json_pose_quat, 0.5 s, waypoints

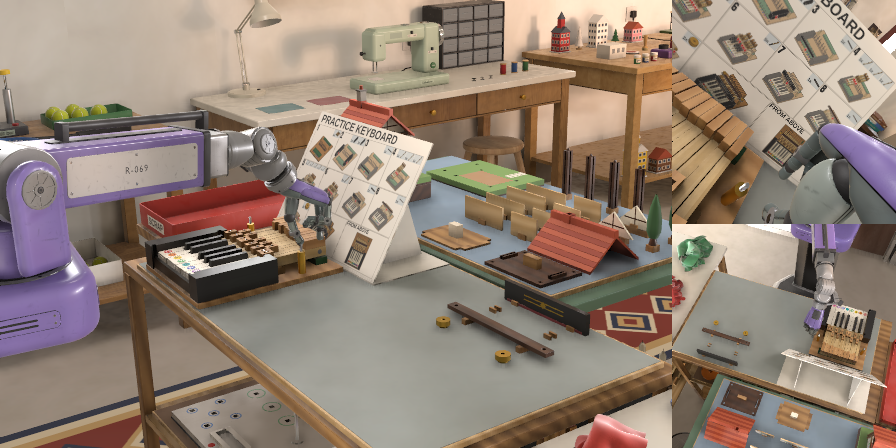R 627 227 109, 1 -2 -100, 100 7 1, 13, tips 15 26 122, 15 70 123, 6 36 87, -8 31 78, -18 32 70. Base. Camera -86 -1384 714, 41 86 -31, 90 -44 -4
{"arm": {"position": [0.627, 0.227, 0.109], "rotation": [0.011, 0.681, 0.732, -0.005], "gripper": 0.013, "thumb": [0.015, 0.026, 0.122], "index": [0.015, 0.070, 0.123], "middle": [0.006, 0.036, 0.087], "ring": [-0.008, 0.031, 0.078], "little": [-0.018, 0.032, 0.070]}, "base": [0.000, 0.000, 0.000]}

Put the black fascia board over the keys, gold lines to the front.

{"arm": {"position": [0.702, 0.106, 0.110], "rotation": [0.010, 0.677, 0.735, -0.002], "gripper": 0.005, "thumb": [0.015, 0.032, 0.121], "index": [0.015, 0.062, 0.122], "middle": [0.006, 0.036, 0.086], "ring": [-0.008, 0.031, 0.077], "little": [-0.017, 0.032, 0.070]}}
